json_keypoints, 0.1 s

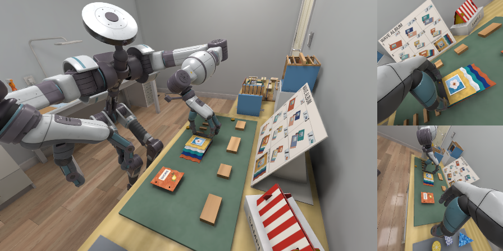R 697 -452 224, -1 0 -100, 34 94 -1, 77, tips 21 9 153, 30 107 155, 6 107 154. L 687 -4 60, 0 -1 -100, -98 -17 0, 69, tips 20 -13 153, 30 -100 155, 6 -105 154. Camera 1048 -542 506, -54 65 -53, 80 60 -7
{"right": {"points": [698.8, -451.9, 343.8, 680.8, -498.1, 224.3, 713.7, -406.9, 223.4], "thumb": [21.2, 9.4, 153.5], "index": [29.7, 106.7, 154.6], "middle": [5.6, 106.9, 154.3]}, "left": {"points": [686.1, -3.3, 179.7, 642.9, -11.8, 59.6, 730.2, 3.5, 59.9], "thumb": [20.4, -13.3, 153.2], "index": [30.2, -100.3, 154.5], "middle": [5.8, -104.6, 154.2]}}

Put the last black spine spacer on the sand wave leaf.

{"right": {"points": [699.1, -451.9, 343.6, 681.0, -498.2, 224.1, 714.0, -406.7, 223.2], "thumb": [21.2, 9.1, 153.5], "index": [29.8, 106.2, 154.7], "middle": [5.6, 107.1, 154.3]}, "left": {"points": [686.9, -3.4, 177.2, 651.2, -10.5, 57.1, 723.7, 2.2, 57.4], "thumb": [21.6, -24.9, 152.5], "index": [29.9, -93.2, 153.9], "middle": [5.9, -100.9, 153.6]}}
